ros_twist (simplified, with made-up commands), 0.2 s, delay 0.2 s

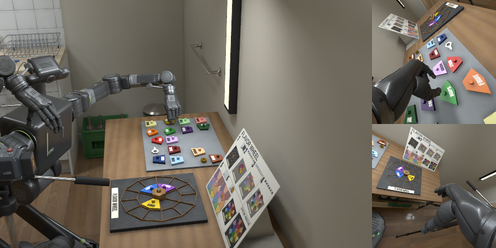R 265 -272 395, -1 1 -100, 100 0 -1, 96, tips 15 -12 123, 21 106 124, 4 106 125, -13 107 122, -28 104 102. L 450 490 85, 0 -1 -100, -49 87 -1, 17, tips 15 -25 125, 15 -69 126, 6 -44 74, -10 -40 66, -22 -39 60. Base. Camera 1082 -1360 997, -26 87 -43, 96 28 -1

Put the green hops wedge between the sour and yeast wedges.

right_twist: {linear: {x: 0.000, y: 0.000, z: 0.000}, angular: {x: 0.00, y: 0.00, z: 0.00}}
right_gripper: {position: 0.096}
right_thumb: {thumb_x: 0.000, thumb_y: 0.000, thumb_z: 0.000}
right_index: {index_x: 0.000, index_y: 0.000, index_z: 0.000}
right_middle: {middle_x: 0.000, middle_y: 0.000, middle_z: 0.000}
right_ring: {ring_x: 0.000, ring_y: 0.000, ring_z: 0.000}
right_little: {little_x: 0.000, little_y: 0.000, little_z: 0.000}
left_twist: {linear: {x: -0.003, y: 0.004, z: -0.014}, angular: {x: 0.00, y: 0.00, z: 0.00}}
left_gripper: {position: 0.016}
left_thumb: {thumb_x: 0.000, thumb_y: 0.000, thumb_z: 0.000}
left_index: {index_x: 0.000, index_y: 0.000, index_z: 0.000}
left_middle: {middle_x: 0.000, middle_y: 0.000, middle_z: 0.000}
left_ring: {ring_x: 0.000, ring_y: 0.000, ring_z: 0.000}
left_little: {little_x: 0.000, little_y: 0.000, little_z: 0.000}
cmd_vel: {linear: {x: 0.000, y: 0.000}, angular: {z: 0.00}}
